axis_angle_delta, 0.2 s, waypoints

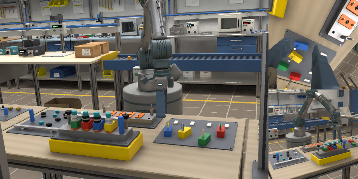R 541 122 84, -2 -1 -100, -100 1 2, 66. Base. Camera 1765 273 496, -95 -20 -25, -19 98 -6

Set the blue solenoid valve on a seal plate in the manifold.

position: 1.4 2.2 -0.6; rotation: 0.81 -0.55 0.20 0.5
base: 0.0 0.0 0.0
